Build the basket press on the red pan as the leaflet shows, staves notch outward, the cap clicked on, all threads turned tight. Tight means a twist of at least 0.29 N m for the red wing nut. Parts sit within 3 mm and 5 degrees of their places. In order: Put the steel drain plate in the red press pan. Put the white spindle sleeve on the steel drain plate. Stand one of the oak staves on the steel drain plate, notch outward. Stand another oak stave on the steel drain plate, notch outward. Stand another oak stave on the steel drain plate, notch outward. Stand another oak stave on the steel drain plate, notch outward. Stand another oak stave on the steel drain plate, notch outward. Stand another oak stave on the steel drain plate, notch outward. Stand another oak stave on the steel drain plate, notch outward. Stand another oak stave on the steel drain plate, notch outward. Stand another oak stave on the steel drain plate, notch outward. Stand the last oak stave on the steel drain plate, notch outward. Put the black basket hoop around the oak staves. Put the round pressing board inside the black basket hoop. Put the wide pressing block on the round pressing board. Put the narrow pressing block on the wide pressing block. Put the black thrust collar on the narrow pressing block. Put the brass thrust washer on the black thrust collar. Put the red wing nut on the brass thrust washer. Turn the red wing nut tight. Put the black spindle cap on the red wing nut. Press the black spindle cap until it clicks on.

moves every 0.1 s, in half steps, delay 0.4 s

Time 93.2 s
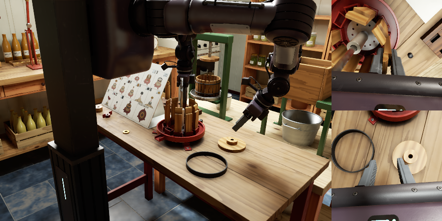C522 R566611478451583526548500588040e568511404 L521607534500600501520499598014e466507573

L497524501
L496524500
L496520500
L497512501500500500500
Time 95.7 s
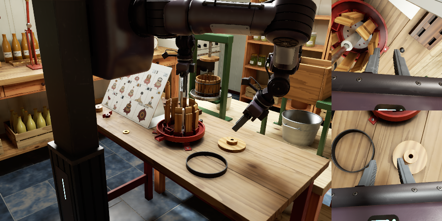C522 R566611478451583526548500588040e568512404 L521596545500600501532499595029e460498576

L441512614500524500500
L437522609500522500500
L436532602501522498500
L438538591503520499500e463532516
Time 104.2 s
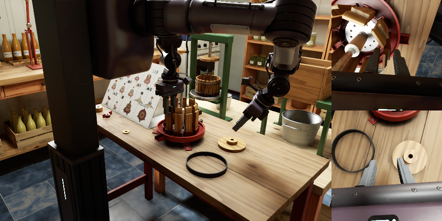C522 R566611478451583526548500588040e568512404 L505607506499600500426499433026e477489556

L489428610
L500440616
L514452619
L524466622
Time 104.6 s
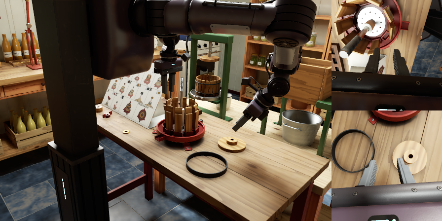C522 R566611478451583526548500588040e568512404 L503587515499600500426499433026e463475563

L526482626e481496505
L527498629e496508507
L522514629e503534523
L514528626501500498500e507560536
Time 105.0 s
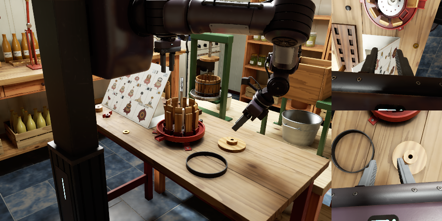C522 R566611478451583526548500588040e568512404 L503573541499600499426499433035e444468571

L503542627e505572540
L495550624e507570532
L487558617e511566525
L481564612e513570521
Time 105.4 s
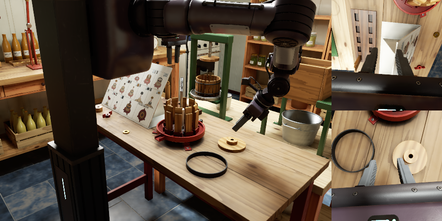C522 R566611478451583526548500588040e568512404 L510572569499600499426499433035e441471574

L475570603e514566515
L472574592
L477570572
L482562550
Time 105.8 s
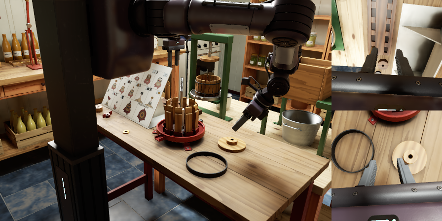C522 R566611478451583526548500588040e567512404 L510583597499600499426499433035e442485581

L489544526
L492528509
L496514500
L497504498
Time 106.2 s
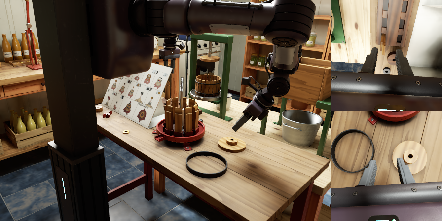C522 R566611478451583526548500588040e567512404 L505598617499600499426499433035e444498584

hold
hold
L498514499501500498500
L498534496
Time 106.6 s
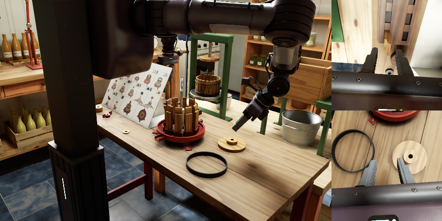C522 R566611478451583526548500588040e567512404 L504606621499600500426499433035e446503584

L497554498501498498500
L498564499
L497554498
L497532498500500500466
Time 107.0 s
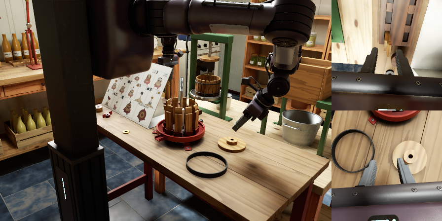C522 R566611478451583526548500588040e567512404 L504608621500600500426500433035e446503584

L496512500
L497502498
hold
hold
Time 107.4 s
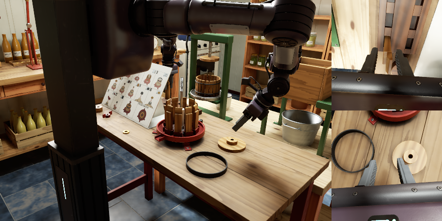C522 R566611478451583526548500588040e567512404 L504620621500600500426500432035e449511583

hold
R496500500501498498485
R488506500501496494500
R479514500500492488500 L497494498
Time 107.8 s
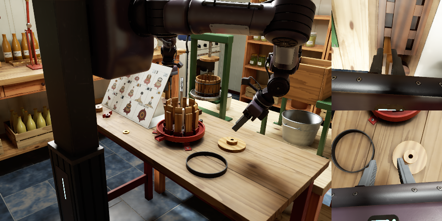C522 R566611478451583526548500588040e567512404 L504621621500600500426500432014e449513583

R463526499498486480500 L496482500
R448540502497478470500 L496464500
R434550501494472462500 L497436498498496499500
R428552500494468459500 L496410495499490497500
R429548498493468461500e521522552 L497388485501480494500e456448512
